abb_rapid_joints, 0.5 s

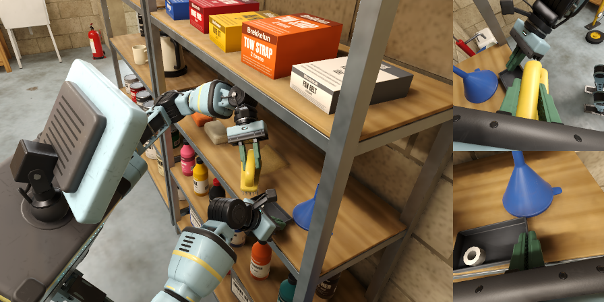R joints 115 -16 -69 66 -134 63 33, 596 266 26, 55 57 -62, 73 -68 2, 3. L joints -8 100 63 100 -43 73 -71, 491 359 134, 32 -70 -63, -93 -12 -33, 26. Torso joints 321. Camera 628 -354 703, -23 78 -58, 96 29 0
T_ROB_R: MoveAbsJ [115.0,-15.6,-69.4,65.9,-134.4,62.7,32.9], vmax, fine, tool0;
T_ROB_R: g_MoveTo 2.6;
T_ROB_L: MoveAbsJ [-7.9,100.0,62.5,99.9,-42.9,72.7,-70.6], vmax, fine, tool0;
T_ROB_L: g_MoveTo 26.1;
Set_torso [320.8];

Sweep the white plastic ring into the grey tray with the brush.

T_ROB_R: MoveAbsJ [113.9,-15.1,-69.3,66.2,-134.4,61.7,33.2], vmax, fine, tool0;
T_ROB_R: g_MoveTo 0.1;
T_ROB_L: MoveAbsJ [-10.8,102.9,62.3,92.9,-34.5,78.8,-82.8], vmax, fine, tool0;
T_ROB_L: g_MoveTo 0.0;
